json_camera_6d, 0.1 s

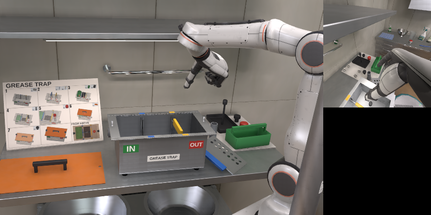R 166 -99 1335, -22 63 75, 93 -9 35, 75, tips 21 0 179, 21 130 181, 9 62 102, -14 57 91, -30 56 82. Base. Camera 761, 5 -92 -38
{"arm": {"position": [0.166, -0.099, 1.335], "rotation": [-0.290, -0.772, 0.565, 0.932, -0.095, 0.349], "gripper": 0.075, "thumb": [0.021, 0.000, 0.179], "index": [0.021, 0.130, 0.181], "middle": [0.009, 0.062, 0.102], "ring": [-0.014, 0.057, 0.091], "little": [-0.030, 0.056, 0.082]}, "base": [0.000, 0.000, 0.000]}

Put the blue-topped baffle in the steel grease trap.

{"arm": {"position": [0.190, -0.060, 1.326], "rotation": [-0.212, -0.720, 0.661, 0.961, -0.031, 0.275], "gripper": 0.073, "thumb": [0.021, -0.009, 0.177], "index": [0.021, 0.141, 0.178], "middle": [0.009, 0.061, 0.102], "ring": [-0.015, 0.057, 0.091], "little": [-0.029, 0.056, 0.082]}, "base": [0.000, 0.000, 0.000]}
